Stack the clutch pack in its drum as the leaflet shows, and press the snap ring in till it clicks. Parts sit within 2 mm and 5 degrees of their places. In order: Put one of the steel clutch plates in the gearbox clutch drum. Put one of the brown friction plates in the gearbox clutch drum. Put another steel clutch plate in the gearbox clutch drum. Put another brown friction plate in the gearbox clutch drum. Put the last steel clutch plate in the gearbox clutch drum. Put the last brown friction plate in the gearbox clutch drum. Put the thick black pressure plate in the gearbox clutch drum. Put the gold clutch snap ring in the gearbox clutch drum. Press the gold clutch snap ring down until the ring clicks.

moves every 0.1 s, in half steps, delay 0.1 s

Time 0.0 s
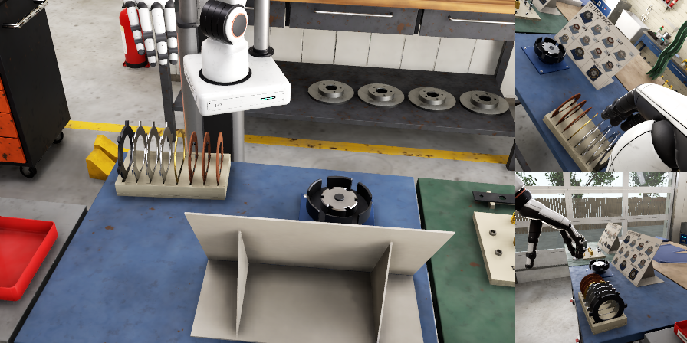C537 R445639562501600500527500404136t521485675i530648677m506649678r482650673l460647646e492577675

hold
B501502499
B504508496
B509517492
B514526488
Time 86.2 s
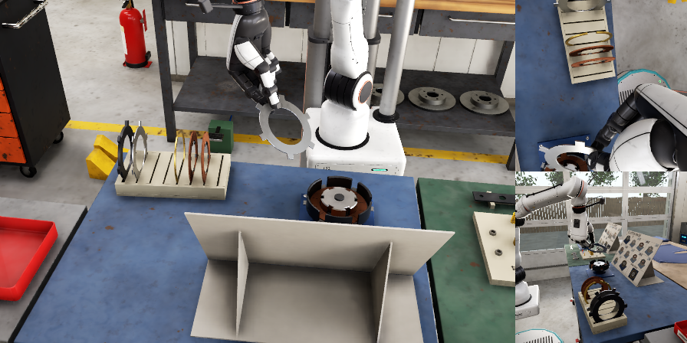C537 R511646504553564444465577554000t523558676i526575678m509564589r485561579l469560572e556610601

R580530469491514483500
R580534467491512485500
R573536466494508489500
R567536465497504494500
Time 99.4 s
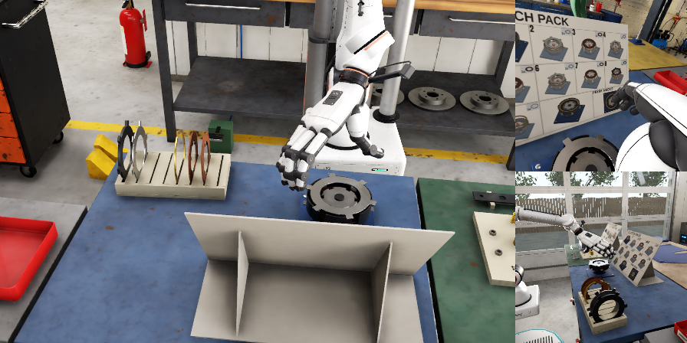C537 R545677481515594468418494443136t521454654i530678655m506677657r482678652l458671626e570608625

R503528504500502500500t500510507i500487511m500488510r500487511l502492508
R503528504t500510506i500487510m500488510r500487510l501490509
R503528504500502500500i500494504m500493505r500493504l500496504
R500530502t500504503i500494504m500495504r500495503l500494504
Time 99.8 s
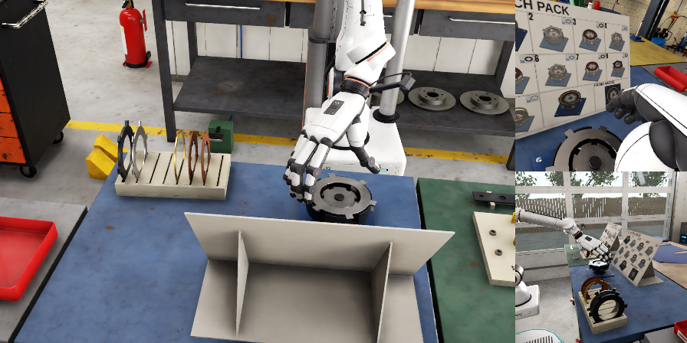C537 R546683481515594468417494444136t521468665i530662669m506662670r482662666l460660637e570608625

R500528500500502500500t500502501m500497502
R500528500t500502501
R498524500t500504503
R496518501t500503501i500496502m500498501
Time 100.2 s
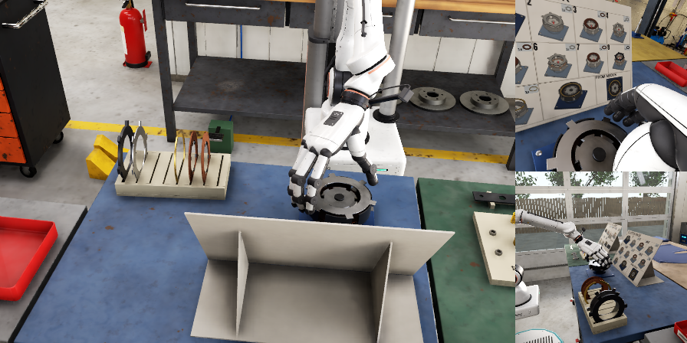C537 R546690481515594468417494445136t521472668i529658671m506658673r482659668l461651643e569608623

R496514499t500495497i501500500m500499500
R496510499t500501501i500501500m500501500
R496506501i500502499l499505497
Rt503504502m500501500
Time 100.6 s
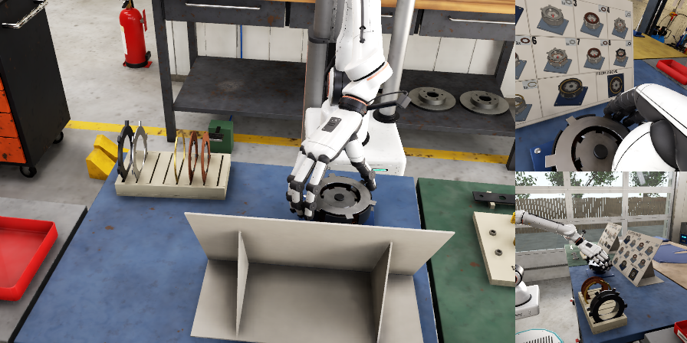C537 R545693481515594468416495445136t521473669i530658672m506658673r482659668l461651643e569608622

Rt500501500
hold
R500498500
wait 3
R500498500
hold
hold
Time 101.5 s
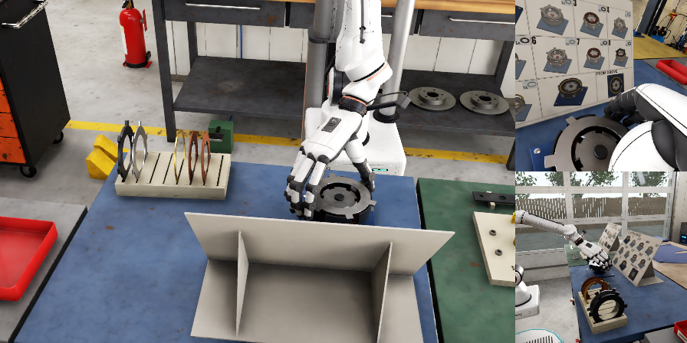C537 R545693480514594468416494445136t521475670i530658672m506659673r482659668l461655641e569608622

Ri500495503
Ri500482505
Ri501482505
Ri500481504
Ri500481504
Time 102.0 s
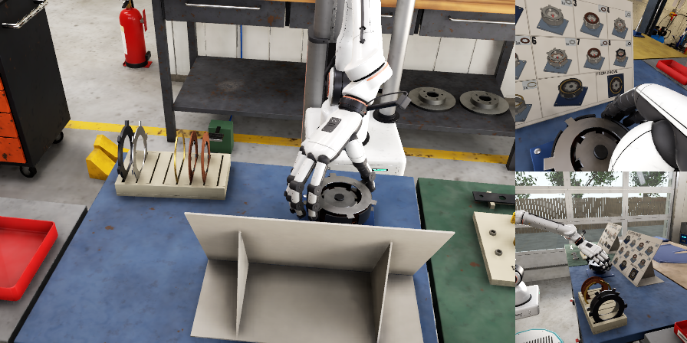C537 R545693480514594468416494445136t521473669i531646676m506659673r482659668l461655641e569608621

Ri500481503
Ri500481503
hold
Rt500505502i499483503
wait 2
R500498500500496500500
R498498498500492500500
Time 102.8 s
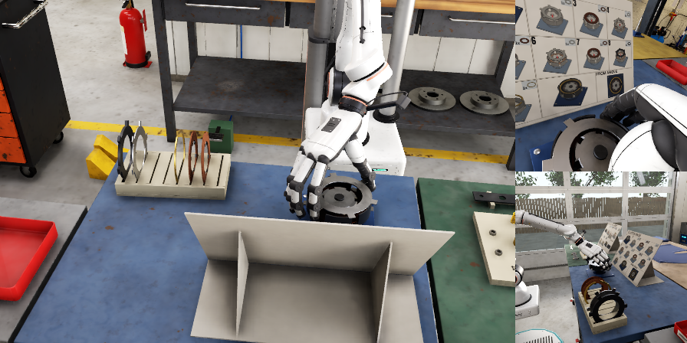C537 R545693480514594468416494445136t521471669i531643676m506659673r482659668l461655641e569608621

R494500499500488500500
R492500499500488500500
R496498499500490500500
R498498498500492500500
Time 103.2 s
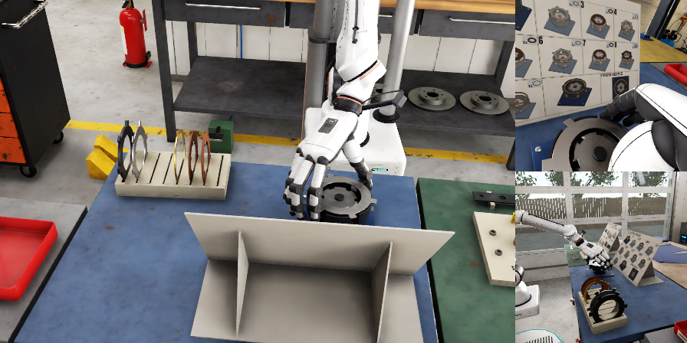C537 R544693480517594470421494439136t522471669i531643676m506659673r482659668l461655641e570608621

R498498500500494500500
hold
hold
hold
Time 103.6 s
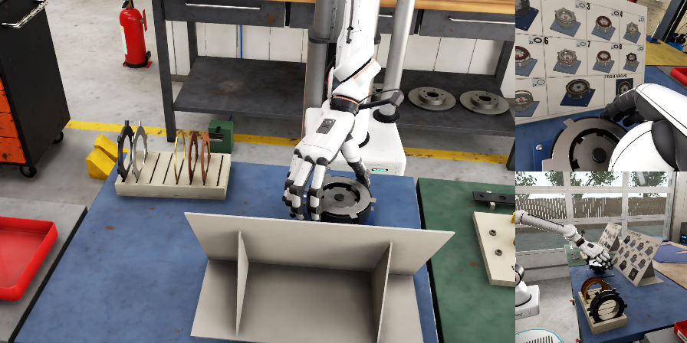C537 R544693480518594470424494435136t522471669i531643676m506659673r482659668l461655641e570608621

R500500502500498500500
R500500500500492500500
R498500500500488500500
R498500498500486500500
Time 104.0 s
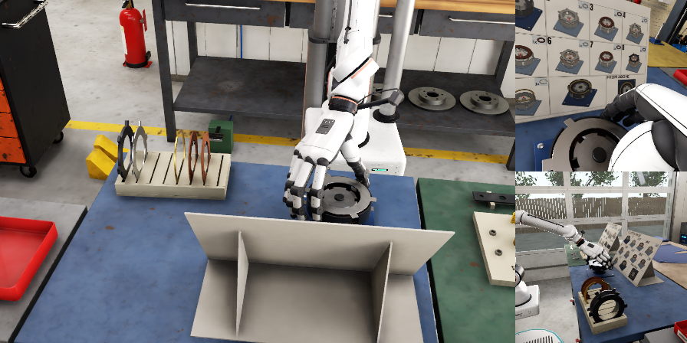C537 R544693480519594471426494433136t522471669i531643676m506659673r482659668l461655641e570608622

R500502500500488500500
R498504500
R498506502
R500508502
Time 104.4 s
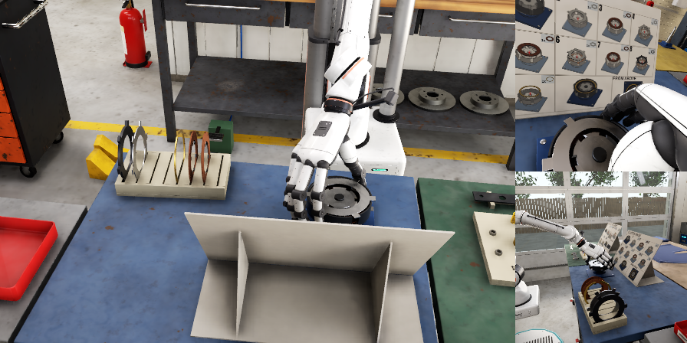C537 R544694479521594473431494428136t522471669i531643676m506659673r482659668l461655641e570608621

R500508502
R500508502
R500506502
R500504502
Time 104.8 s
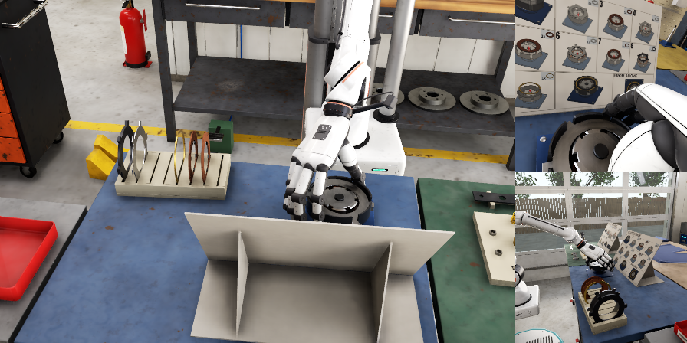C537 R544696479521594473431494428136t522471669i531643676m506659673r482659668l461655641e570608620

hold
hold
hold
R500496502t500502501i499491502
Rt500499500i500499500l500501500
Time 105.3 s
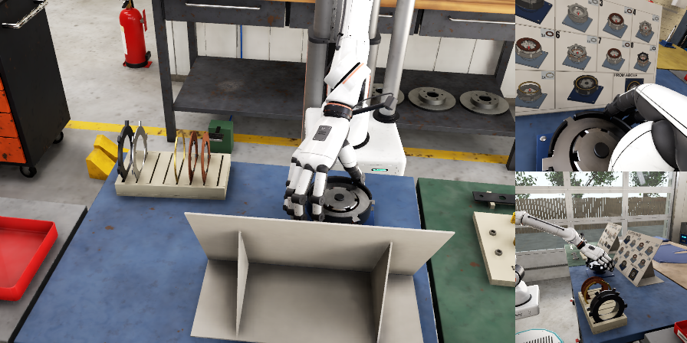C537 R544697479521594472431494428136t522471669i531643676m506659673r482659668l461655641e570608620

R500494502t500499499i500501500m500501499r500501499l500501499
R500490500t500499498i500501500m500502498r500502498l500502499
R500486500t500498498i500501500m500503498r500503498l500503498
R500484502t500497498i500503500m500504497r500504497l500503498
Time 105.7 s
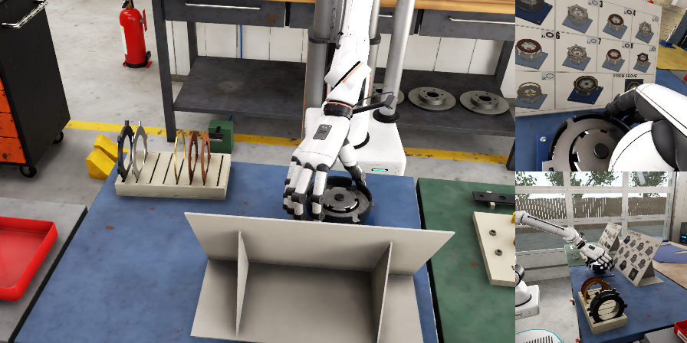C537 R544696479521594472431494428136t522470668i531645676m506659672r482659667l460656640e570608620

R498478502t499494496i499511497m500508494r500509494l500507494
R498470500t499496497i499515494r500507495l500506495
R500468500t500500499i499515492m500503498r500503498l500503497
R500470502t501504501i499508494m500498501r500498501
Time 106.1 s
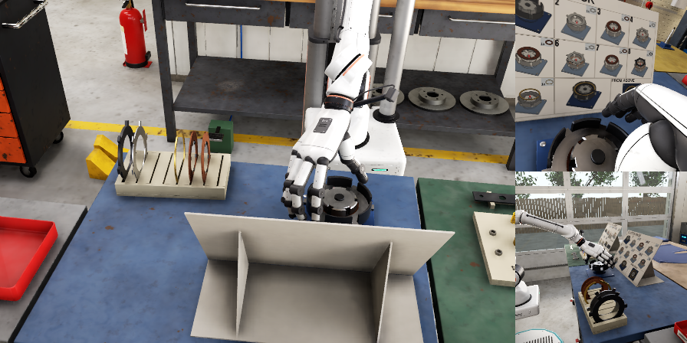C537 R544691479521594472431494428136t521464664i531656673m506667666r482668661l461661635e570608622

R500472500t500505502m500496503r500497503l500499501
R500476500
R500486500t500501501m500499501
Rr500499500
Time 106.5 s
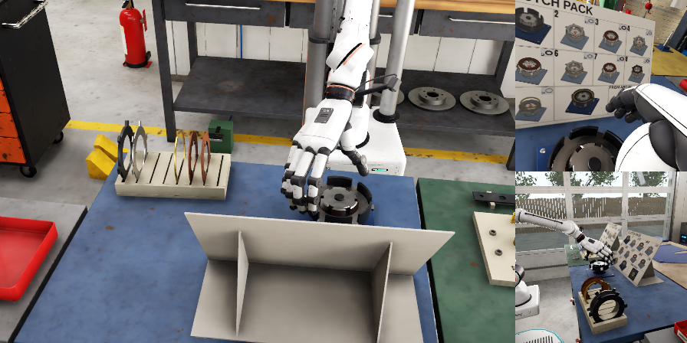C537 R544685479521594472431494428136t521469665i530664667m506664668r482666663l460662635e570608623

hold
hold
R487494504502500502500t500499499i500501499m500501499r500501499l500501499
R471490509503498506500
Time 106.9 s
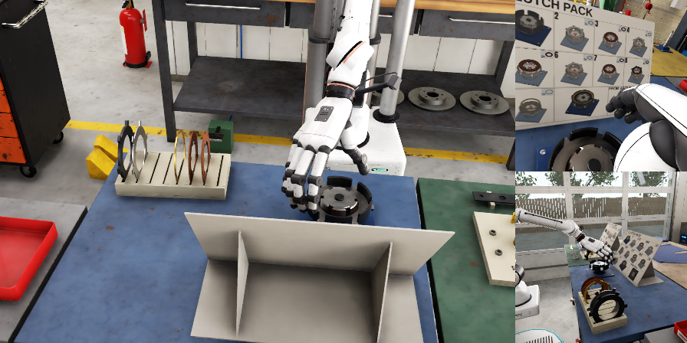C537 R544685479521594473431494428136t521469666i530664667m506664668r482665663l461661635e570608623

R450484516504496512500
R431480526507496515500
R412474533511496520500l499502498
R397472541514494524500
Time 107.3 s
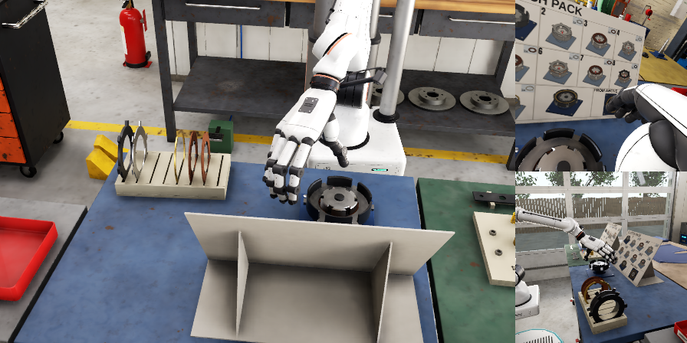C537 R531681484513597477434491426136t521468665i530665666m506665667r482666662l461660636e571608624

R390472549517492528500
R391474554517490528500
R396474556519486529500
R398476557523484531500
